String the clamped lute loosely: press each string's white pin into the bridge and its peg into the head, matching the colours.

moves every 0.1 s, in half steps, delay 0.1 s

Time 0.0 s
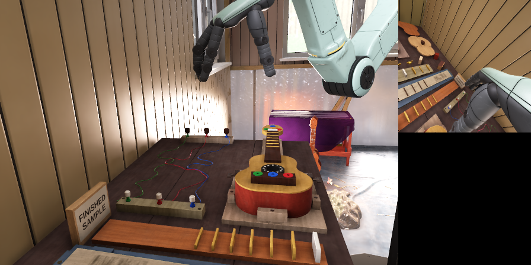C517 R518514397500600500401500486115t519487648i527625649m505626650r484626645e592524434

hold
B501500504
B504500513
B508500526
R500502496 B512500538
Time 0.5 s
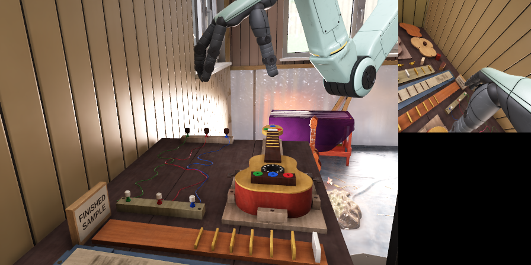C517 R519514393500600500401500484115t519487648i527625649m505626650r484626645e592524433

B515501547
B518501554
B519501557
B519501558
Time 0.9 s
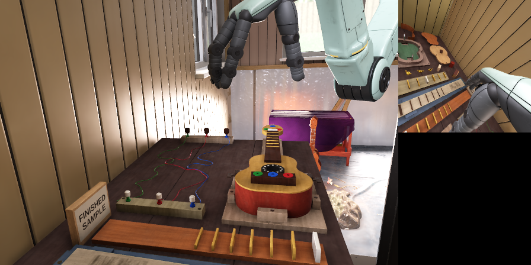C517 R527514369500600500405500469115t519487648i527625649m505626650r484626645e593524420

B518501557
R502498499 B516501552
B514501544
B511501533
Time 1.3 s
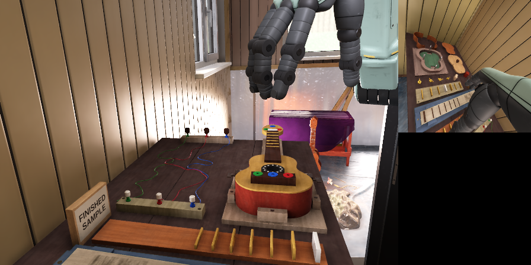C517 R540514343500600500411500454115t519487648i527625649m505626650r484626645e597524405

R499500503 B507500521
R498500505 B503500509
R498498505
hold
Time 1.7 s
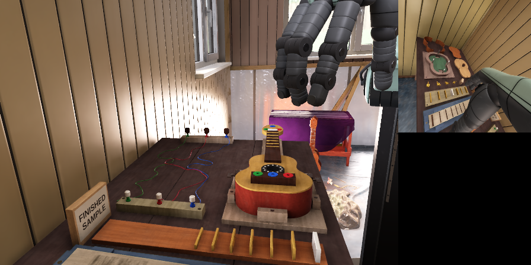C517 R544515336500600500414500449115t519487648i527625649m505626650r484626645e599524399

hold
hold
hold
Ri499500500m500494500r500499500
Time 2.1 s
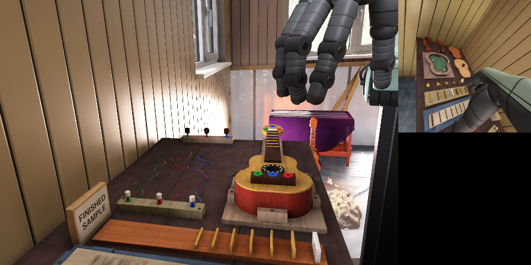C517 R544514336500600500414500449115t519487648i527625649m505626650r484626645e599524399

Ri496500500m500466495r500479501
Ri494500500m501437471r500444487
Ri494500499m502439450r502426452
Rm503464448r503448440
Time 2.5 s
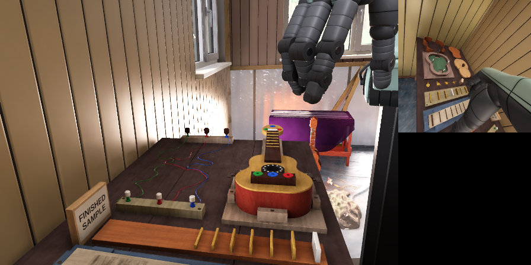C517 R544514336500600500414500449094t519487648i523625649m505575634r483585641e599524399

Rm502488468r503479453
Rr501499478
Rm500499496r500500491
R498500501t500501500i499500500
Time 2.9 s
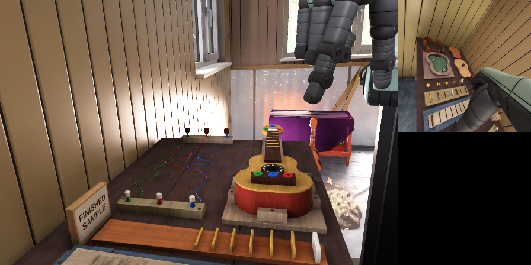C517 R544514336500600500414500449080t520487647i520620650m508553591r487549583e599524399

R492504506t500504501i499497500
R481510515501498502500t500508501i500494500
R461518531t500510501i500491500
R446526545502496504500t500511500i500490499
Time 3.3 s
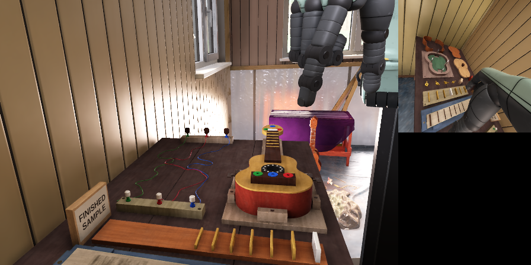C517 R541516338499600500414499448071t520493649i520614650m508553590r486548580e598525400

R432532553502496504500t500511500i500490500
R426536558502496504500t500511500i500490500
R425536561503494505500t500511500i500490500
R425536561503494505500t500511500i500489500
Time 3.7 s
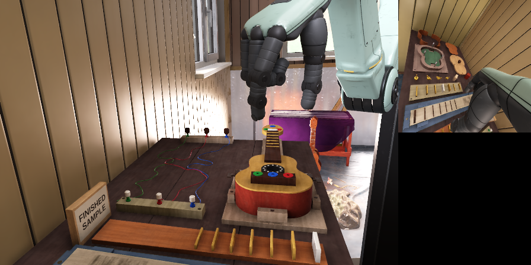C517 R526523351496600502416498446051t520507649i520602650m508553590r486548580e593529410

R425536561503496505500t500511500i500489500
R425536561503496505500t500510500i500489500
R425538561503496505500t499510500i500489500
R426538558503496505500t500510500i500495500
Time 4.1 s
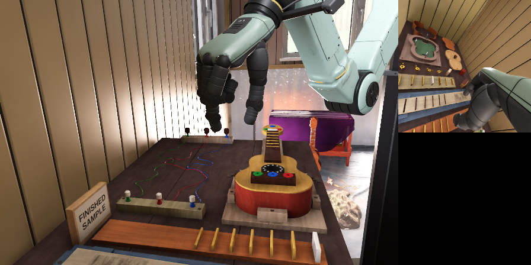C517 R510531365493600504418497442032t520520649i520588650m508552589r486548580e587532420

R426536558503496505500t500500499i500497500
R425536561503496505500t501511498i502486497m500500498r500500498
R425536561503494505500t500501500i500498500m500500501r501500500
R425536561503494505500t500503500m500500501r500500501
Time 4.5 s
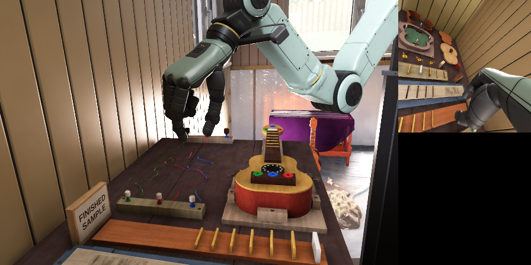C517 R493539378490599506421496439018t520528648i521578649m508552588r486549579e583533429

R425536561503496505500t500501500i500501500m500500501r500500501
R425536561503496505500t500501500i500502500
R426536558503496505500
R426536558503496505500i499503501
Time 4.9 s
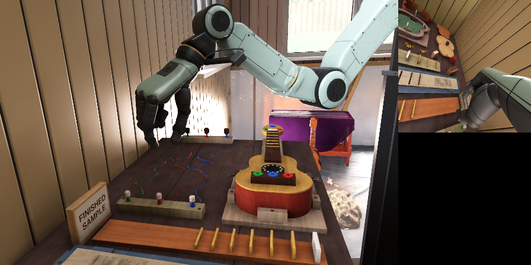C517 R477548392487599508423495436017t520530648i521580650m508552590r487548580e577531437

R424536559503494505500
R425536561503494505500
R427540558501496506500
R432546553501496506500
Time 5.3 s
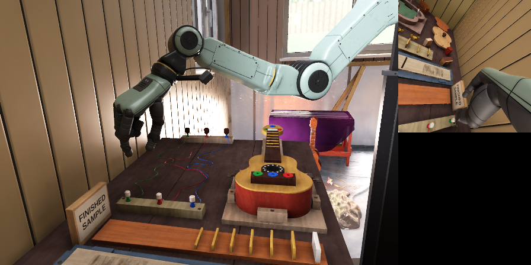C517 R460556406484598509426494433019t520529648i520583650m508552590r487548580e570526443

R445556543503496505500
R460564532
R475572518
R488570508
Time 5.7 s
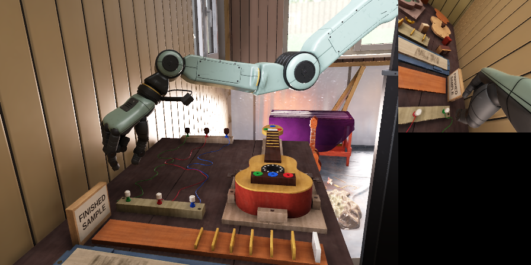C517 R449569415481598510427493431019t520529648i520583650m508552589r487548580e563520448

R496556502
R499536498
R501518497
hold
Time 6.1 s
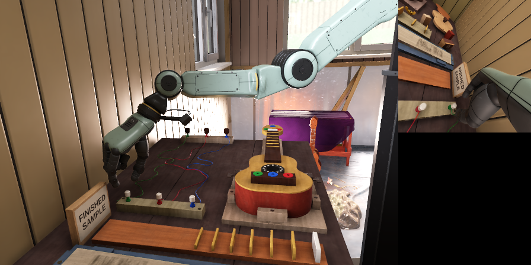C517 R448580416481598510427493432019t520529648i520583650m508552589r487548580e562518449

hold
R500500500501500502500
hold
hold
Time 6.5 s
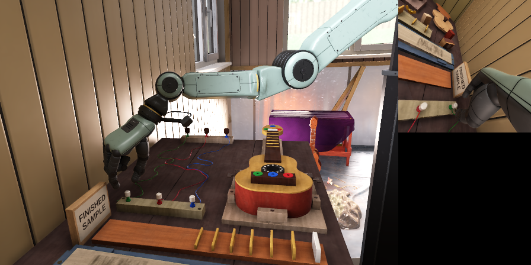C517 R448580416480597510428493431019t520529648i520583650m508552589r487548580e563519449

hold
R502512499t499502501i500495500
R502526499t500504501i501493500
R502530499500498500500t500504500
R500522500t500506500i501493500
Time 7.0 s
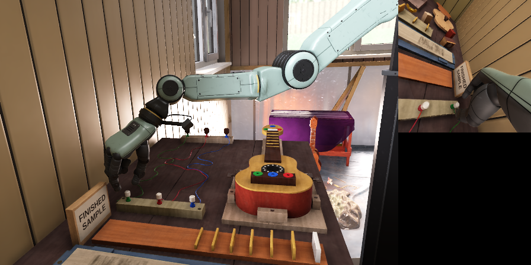C517 R449583416480597510428493431016t519531649i520579651m508552589r487548580e563519449

R500516500t500505500i501494500
R500512500t500504500i501494500
R500510500t500505500i501493500
Rt500505500i500494500
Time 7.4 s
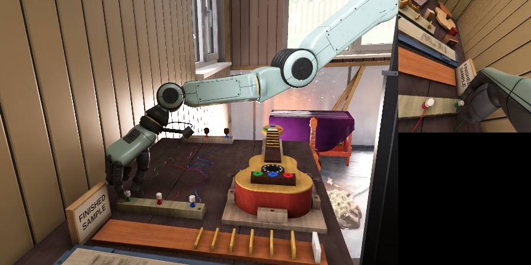C517 R449587416480597510428493431006t520537649i522571651m508552589r487548580e562518449

Rt500505500i500493500
Rt500503499i500495498
R500502500t501507497i502491496m500500498r500500498
R500500500t501512496i502488495m500500496r500500496
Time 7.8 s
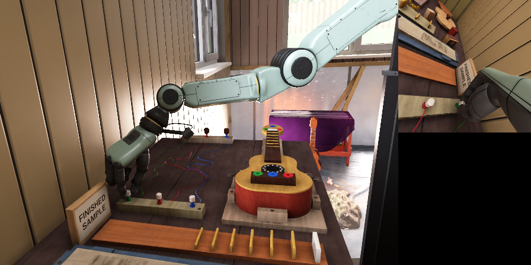C517 R448588415480597510428492431002t520539649i522568651m508552589r487548580e562518448

R500486500
R500470500m500500496r500500496
R500452500m500500496r500500497
R502436499m500500496r500500497
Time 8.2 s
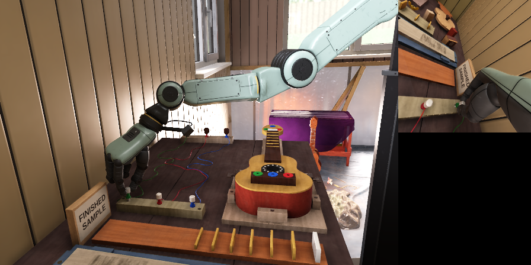C517 R448585416480597510428492431001t519540649i522567650m508552585r487549576e562519449

R508418498499502498500m500500496r500501497
R517408499499504498500
R534420498500508500500m500500496r500501497
R551442496500510500500
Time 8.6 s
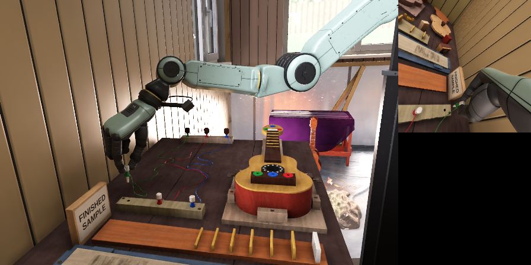C517 R450568415480597510427492432001t519540649i522567650m508553580r487549572e565521449

R563460493501512497500m500501497r500501497
R574474493501516497500
R584490492502518499500
R597500491502520499500m500501499r500501499
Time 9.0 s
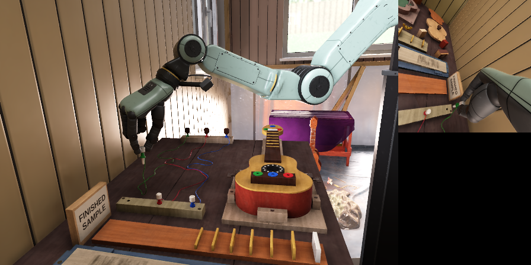C517 R463558414481597512421492439001t519540649i522567650m508553577r487550569e574531447

R607500488501522497500
R611502488499524498500
R611502488501524497500
R611504488501524497500
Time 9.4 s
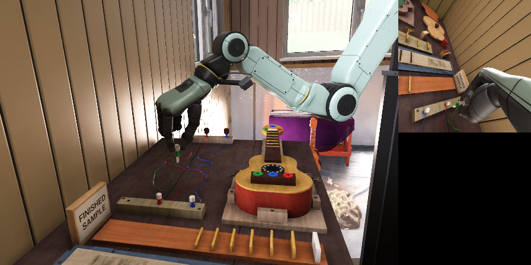C517 R486557412482597514412491453002t519540649i522567650m508554576r486551568e592544446

R610502489501524497500
R610502491501524497500
R612502490501524497500
R605506489501522497500
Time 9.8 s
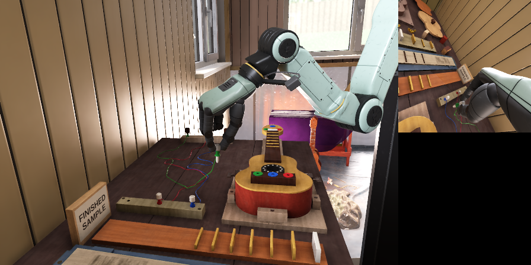C517 R510557409485597517405491470002t519540649i522567650m508555576r486551568e609552445

R596510489501520497500
R567518493501514497500
R531526497501508497500
R510524498
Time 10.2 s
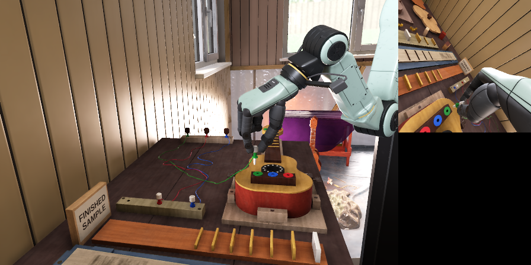C517 R530559407488598518402491484002t519540649i522567650m508555576r486551568e621556447

hold
R500502500
R500500500502500499500
hold
